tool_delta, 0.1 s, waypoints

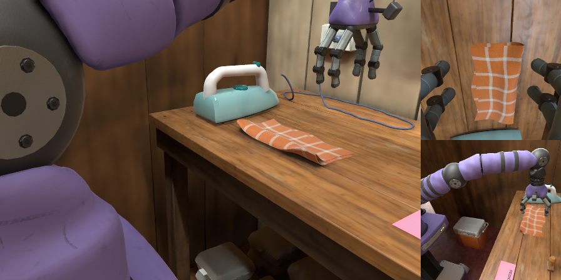R 268 153 753, 1 100 1, -84 2 -55, 92, tips 19 -54 147, 18 54 147, -18 54 147, -18 -54 147. Camera 1137, 0 36 93, 100 0 0

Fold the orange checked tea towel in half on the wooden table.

R499499500500500500513t500493500i500506500m500507500r500494500
